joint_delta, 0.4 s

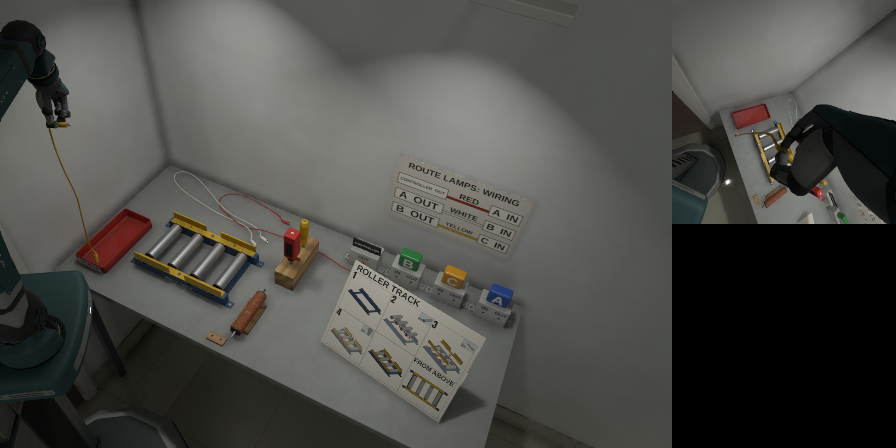R joints -78 -2 86 82 -6, 128 389 667, -2 -39 -92, 10 91 -39, 0, tips 18 35 106, 19 56 108, 7 45 62. Torso joints 784. Base. Camera 562 -690 1473, 15 66 -73, 99 -15 7

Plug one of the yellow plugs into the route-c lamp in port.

R499500500500501499t501509496i502492495m500500500
